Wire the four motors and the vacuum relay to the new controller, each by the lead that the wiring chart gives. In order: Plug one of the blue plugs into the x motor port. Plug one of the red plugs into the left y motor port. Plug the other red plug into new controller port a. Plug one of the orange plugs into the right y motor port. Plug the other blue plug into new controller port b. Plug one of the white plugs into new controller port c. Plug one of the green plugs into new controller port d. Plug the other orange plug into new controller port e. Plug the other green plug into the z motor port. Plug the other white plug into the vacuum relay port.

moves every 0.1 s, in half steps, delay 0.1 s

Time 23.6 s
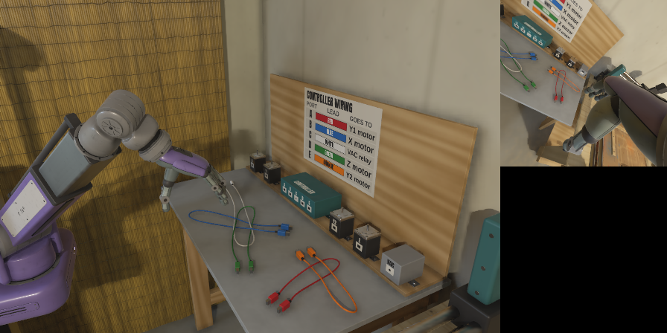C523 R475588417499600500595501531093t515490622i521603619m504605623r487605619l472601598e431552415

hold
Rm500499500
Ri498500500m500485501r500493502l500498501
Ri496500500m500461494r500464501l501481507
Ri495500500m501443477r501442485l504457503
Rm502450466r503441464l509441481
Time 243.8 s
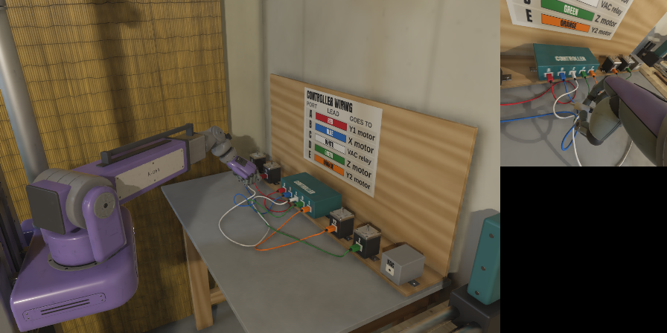C523 R500647556503596528591509460000t517536604i519558604m507532570r492528564l483531556e460596527

R534498444506566504500
R535500441506566506500
R538502438508566506500
R540502438508564506500
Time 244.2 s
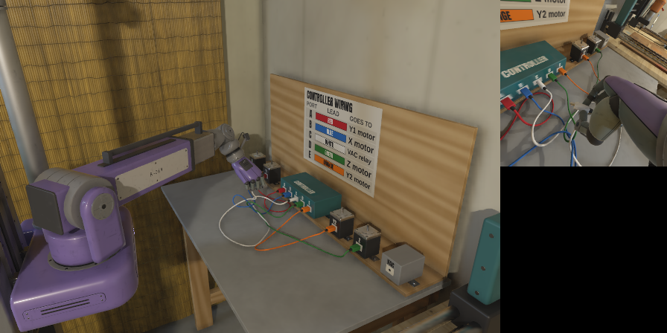C523 R509647543515594530557517420000t517536604i519558604m507532570r492528564l483531556e469594527

R540504438508566504500
R540506438509566501500
R535508437509566501500
R531508436509562501500
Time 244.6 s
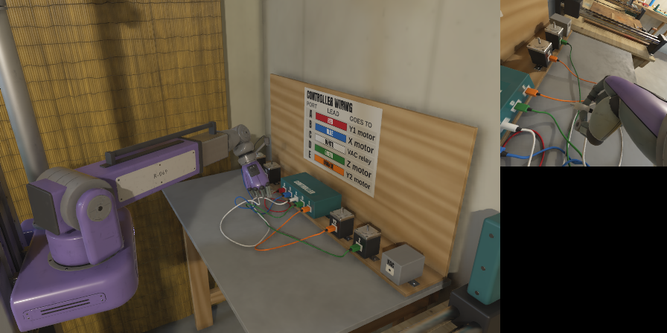C523 R516648532526593528520523405000t517536604i519558604m507532570r492528564l483531556e478594525

R528504435506548500500
R526500434502534499500
R529502431500526500500
R532504432498524501500
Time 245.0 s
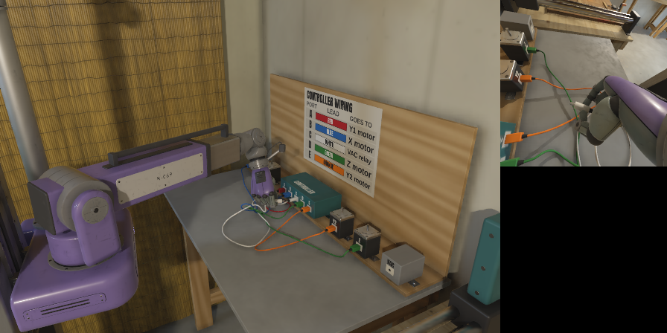C523 R522649518534592522488527405000t517536604i519558604m507532570r492528564l483531556e488595518

R529504431498524501500t503512493
R525504432500522500500
R523506431499522498500
R523506431499522498500
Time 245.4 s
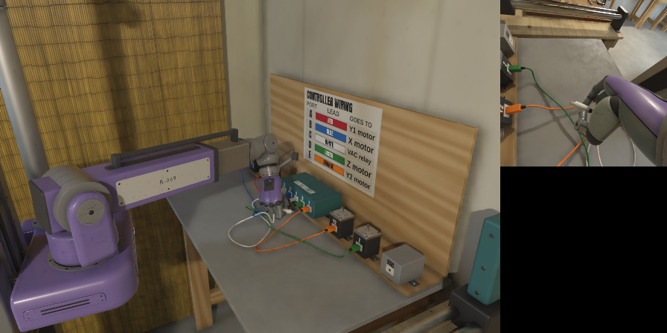C523 R529650504537592516472527408000t518536604i519557604m507532570r492528564l483531556e496596508

R521502438498520501500
R518500447498518501500
R512500462500514500500
R507498477500508500500
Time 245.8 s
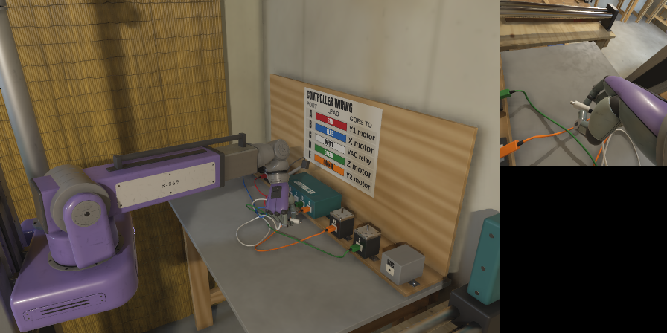C523 R533651491539592510458527413000t518536604i519557604m507532570r492528564l483531556e503597497

hold
R501498496
hold
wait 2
R509500484501502497500
